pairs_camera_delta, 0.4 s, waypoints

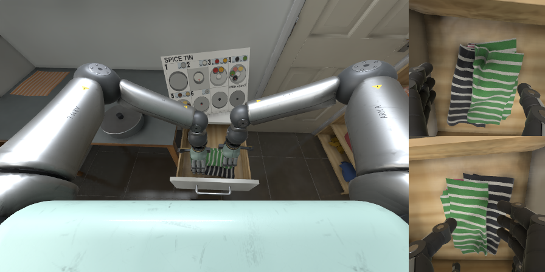R 120 104 702, 0 48 88, -2 88 -48, 59, tips 0 -39 145, 23 37 146, 0 38 146, -23 37 146. L -26 124 724, 0 52 85, 3 -85 52, 124, tips 0 71 145, 23 -71 147, 0 -70 147, -23 -71 147. Base. Head 0 58. Camera 1374, 0 -53 -85

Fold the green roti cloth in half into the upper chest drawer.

R: position x=+23 y=-120 z=-95 rotation rx=-0.9 ry=-0.6 rz=-0.8 grip=+1 thumb thumb_x=+0 thumb_y=+0 thumb_z=+0 index index_x=+0 index_y=+0 index_z=+0 middle middle_x=+0 middle_y=+0 middle_z=+0 ring ring_x=+0 ring_y=+1 ring_z=+0 | L: position x=-11 y=-15 z=+5 rotation rx=-6.5 ry=-4.1 rz=+1.8 grip=+1 thumb thumb_x=+0 thumb_y=+1 thumb_z=+0 index index_x=+0 index_y=+0 index_z=+0 middle middle_x=+0 middle_y=+1 middle_z=+0 ring ring_x=+0 ring_y=+0 ring_z=+0 | head pan=+0.1 tilt=+0.0
